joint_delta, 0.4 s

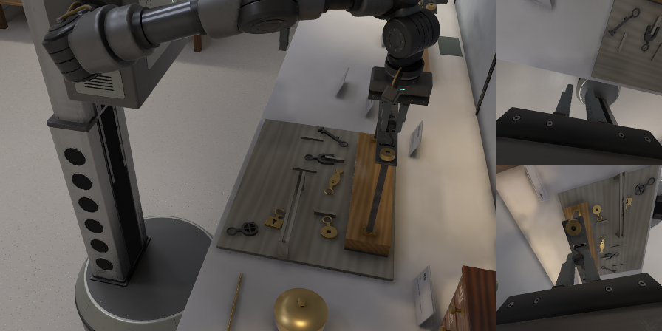R joints 113 3 -127 48 -72 44 47, 677 -154 1066, 3 10 -99, -100 2 -2, 17. L joints 125 50 -127 139 -68 8 -8, 375 329 982, 0 0 -100, -1 -100 0, 24. Torso joints 728. Base. Camera 578 -1038 1647, -17 75 -64, 97 23 1

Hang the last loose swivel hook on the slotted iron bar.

R475516525525514456518498 B500500500
